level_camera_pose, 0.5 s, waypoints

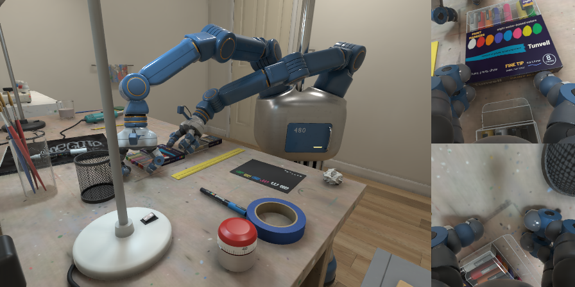R -206 282 583, 3 97 -23, -99 -1 -17, 40, tips 0 -32 108, 15 30 109, -16 31 109. L -123 271 766, -55 60 -58, -65 14 75, 70, tips 0 47 116, 15 -45 118, -15 -46 117. Camera 304, 1 33 94, 100 -2 0
R448570396503597477401499483040t500500500i500500500m500500500 L469568442445560442435514575070t500500500i500500500m500500500

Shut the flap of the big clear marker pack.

R450572398504598479402499480040m500500499
